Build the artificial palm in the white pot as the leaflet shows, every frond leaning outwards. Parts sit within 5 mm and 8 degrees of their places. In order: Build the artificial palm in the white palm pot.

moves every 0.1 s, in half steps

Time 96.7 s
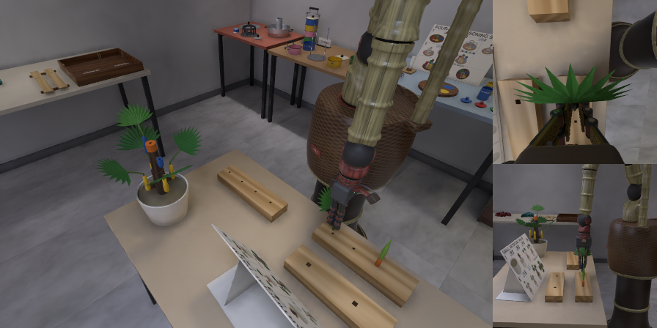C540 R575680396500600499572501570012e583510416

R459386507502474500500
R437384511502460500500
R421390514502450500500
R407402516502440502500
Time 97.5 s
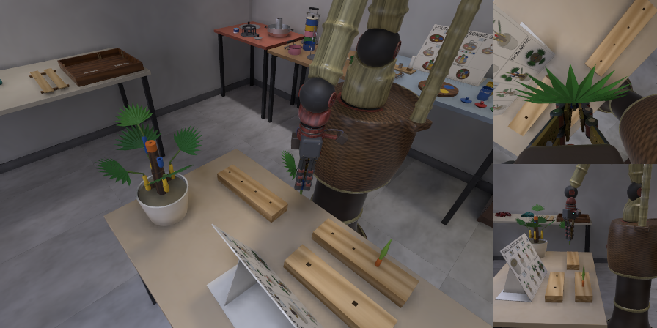C540 R541643402501600499504501600012e577485444

R380434519500424502500
R378440520502422502500
R376444520503422504500
R374446520501420504500
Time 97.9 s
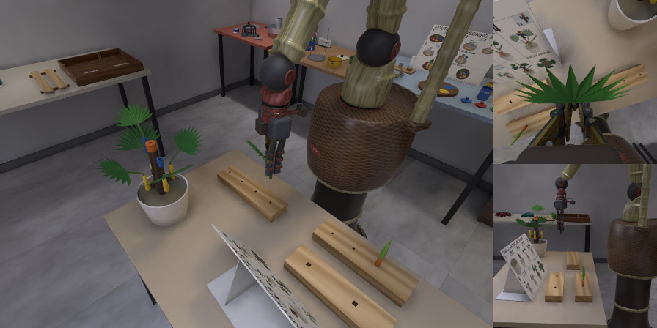C540 R516632406501600500453500588012e570483451

R374450522500418502500
R372454523500418502500
R370458523500418502500
R370462521500418502500
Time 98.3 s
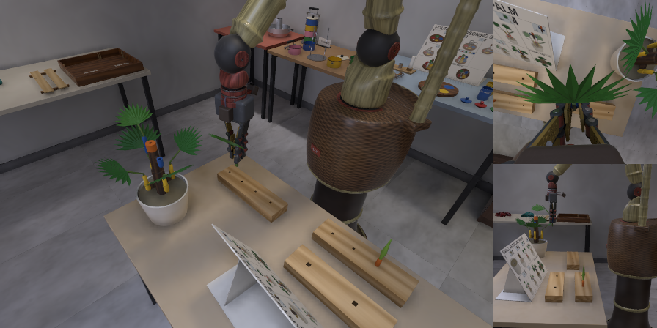C540 R494624409501600500416501555012e560485453

R370464521501416504500
R370470521501416504500
R370474523498416502500
R370480523498416502500
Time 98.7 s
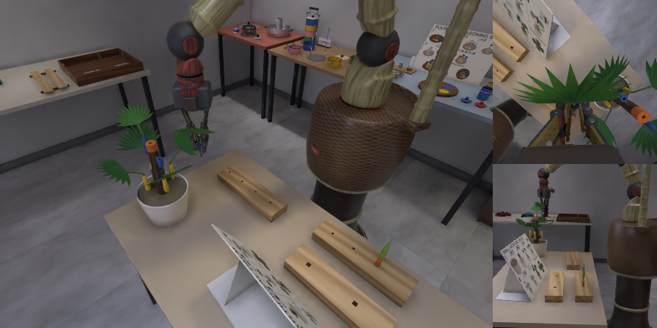C540 R465618414501600500400501493012e547491454

R370486523498416502500
R376496520501418504500
R388508520501426504500
R419522514499446504500
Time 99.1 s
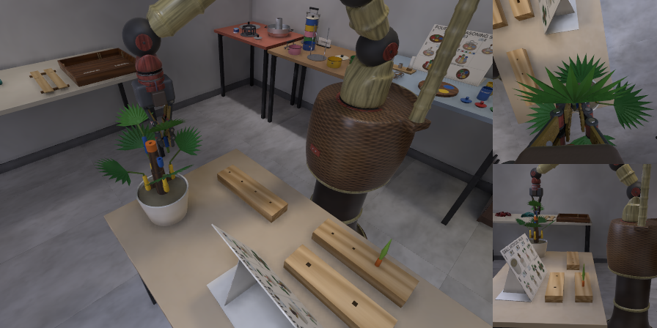C540 R440618418501600500418501443012e532503454

R455528510498468502500
R485520505
R498504502500496502500
hold
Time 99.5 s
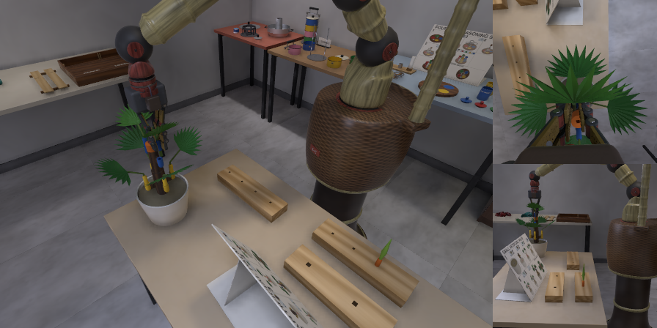C540 R437622419500600500424500436012e527508454

hold
hold
hold
R500498502
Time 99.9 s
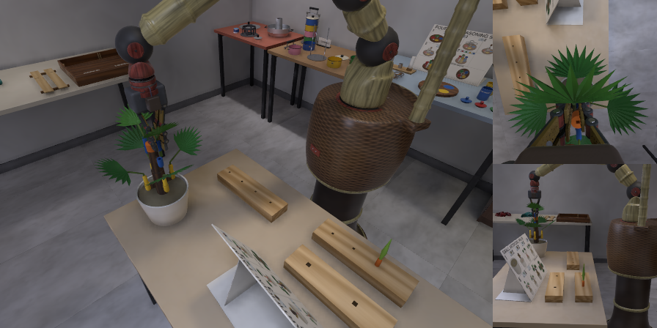C540 R436622419500600500423500436012e527509454

R501498504
hold
R501496504
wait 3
R498498502
R495498505498498500500
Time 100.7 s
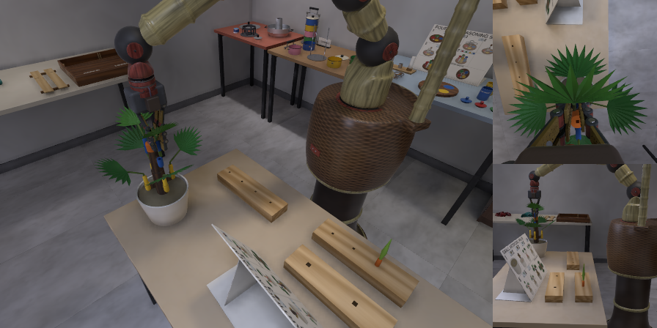C540 R436622419500600500423500436012e527509454

R493500505
R491500506498498500500
R493504505500498500500
R497506505
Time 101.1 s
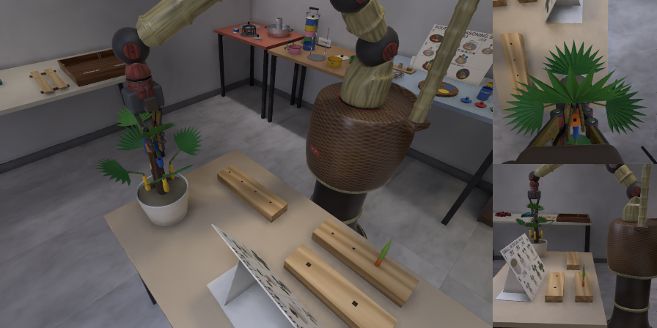C540 R434623420500600499424500434012e525511454

R502510502
R502508502
R502508502
R503508504
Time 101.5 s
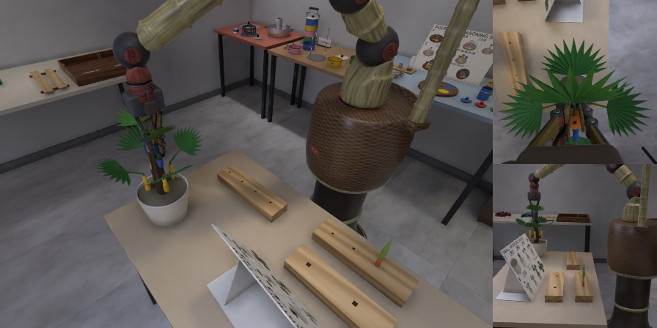C540 R434626420500600500424500434012e524512454

R503510504
R502510502
R502508502
R502508502
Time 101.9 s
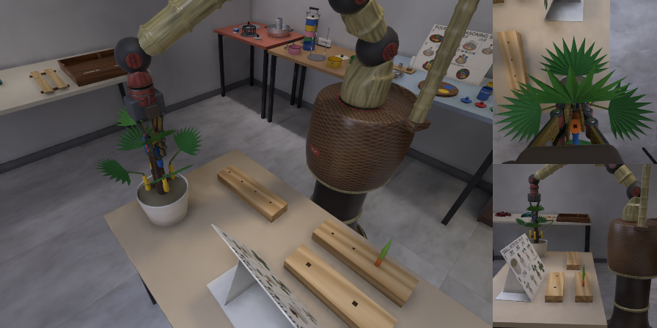C540 R434629420500600500424500434012e524513454

R503508504
R503508504
R500508502
R500508502
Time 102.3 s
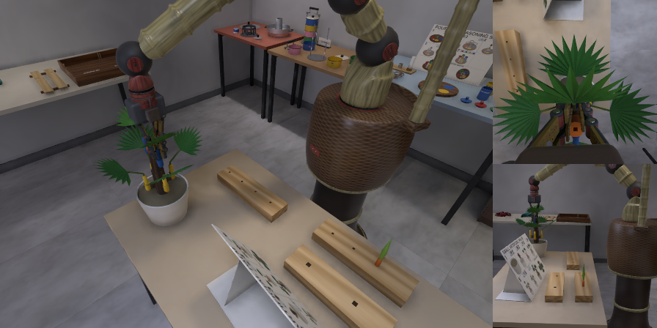C540 R434631420500600500424500434012e523514454

R500506502
R502502502
hold
R503500504
hold
R503500504500500500514
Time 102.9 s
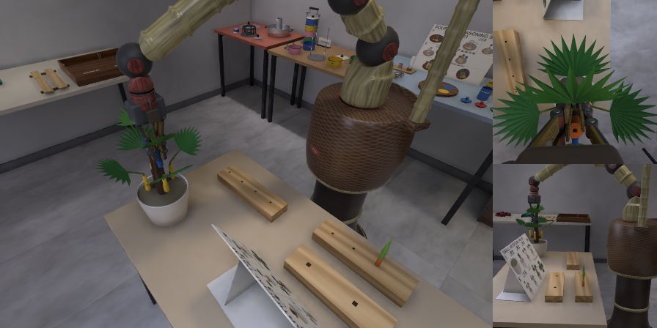C540 R434631420500600499424500434012e523515453

R503498504
hold
R503496504
hold
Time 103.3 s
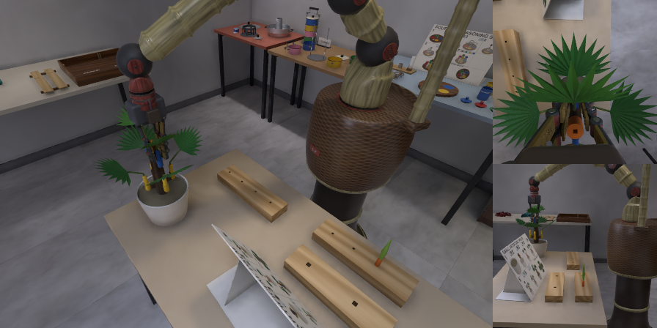C540 R434632420500600500424500434023e523515454

hold
R502494502
R502478502
R500456502
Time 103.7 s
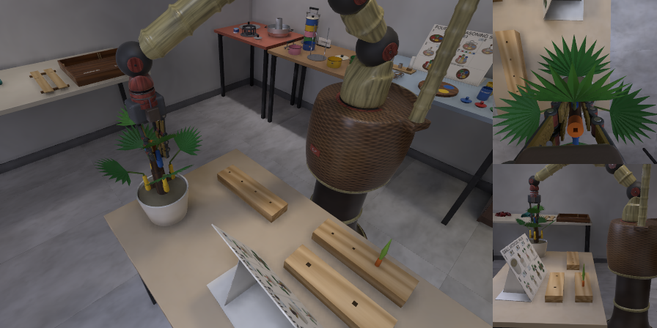C540 R434630420500600500424500434026e523514454

R500420502
R505394503500500500522
R516374499
R533374494
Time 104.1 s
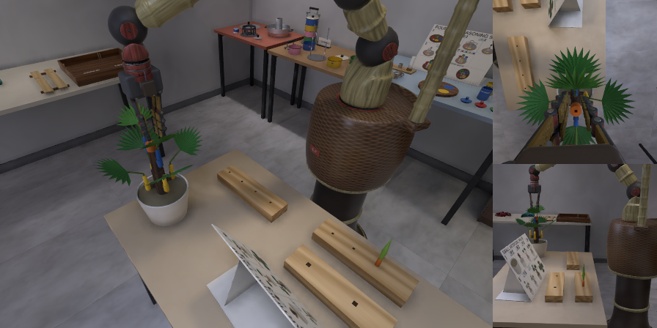C540 R436609419500600499424500435026e529505455

R562388483
R591412476500498498500
R616444469
R626466465
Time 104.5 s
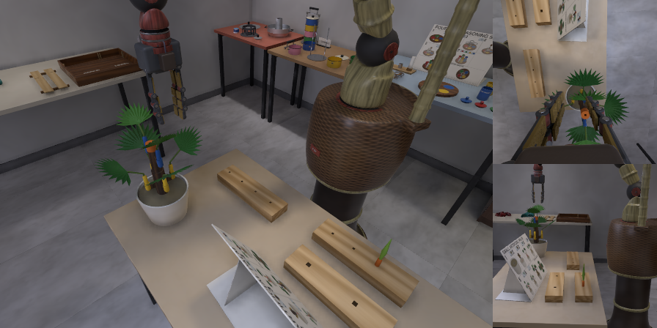C540 R454594414500600499425499434048e543491456

R629490463
R629504463
R630516465
R630520465
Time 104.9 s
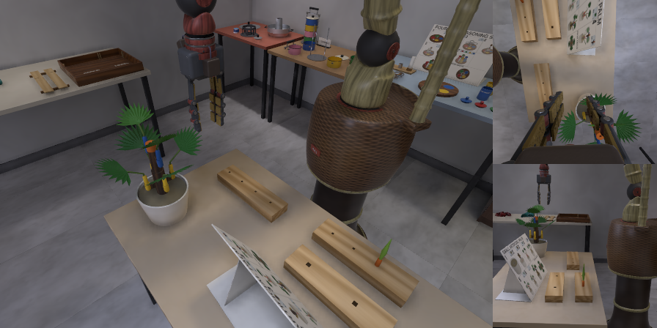C540 R476594406500600499425499434048e559481456

R630526465
R628532465
R626536465
R626540465500498498500
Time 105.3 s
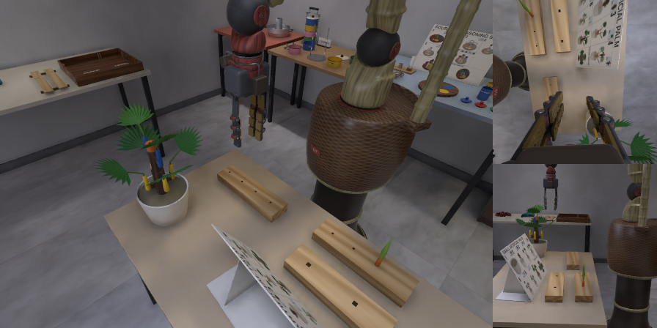C540 R501601398500600500425500434048e572477456

R624542466
R624544468
R622546466
R622550466
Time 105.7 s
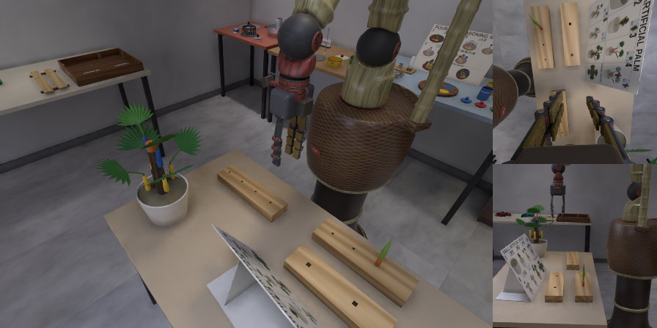C540 R529611390499600500426500433048e581475453

R620552466
R620554468
R618554467
R618558469
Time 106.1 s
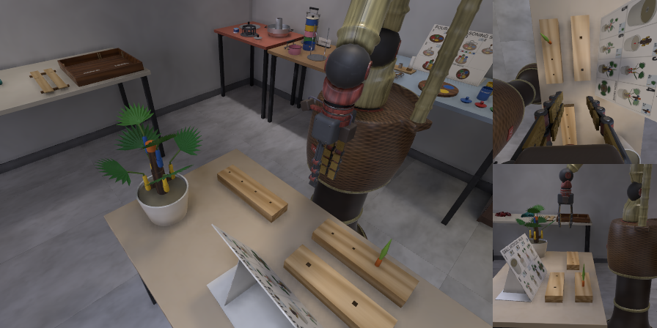C540 R552622382499600500426500433048e588477448

R616560467
R616562469
R614564468500498498500
R614568468
